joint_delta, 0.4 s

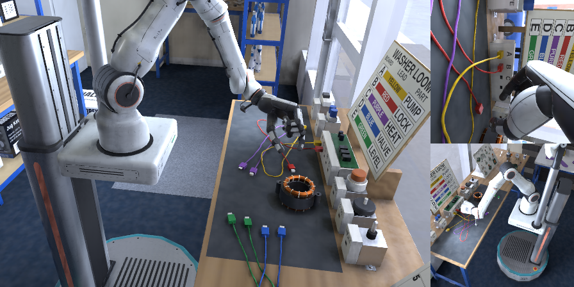R joints -43 34 118 109 -70 -75, 580 159 921, 23 -77 -59, 97 25 5, 26, tips 21 33 177, 22 100 178, 9 62 105, -14 57 93, -30 56 84. Torso joints 573. Base. Camera 434 -894 1555, -9 85 -52, 99 12 3

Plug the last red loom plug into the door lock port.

R524548510423519565489t500510498i500491499m500500498r500500498l500500499 B500500500
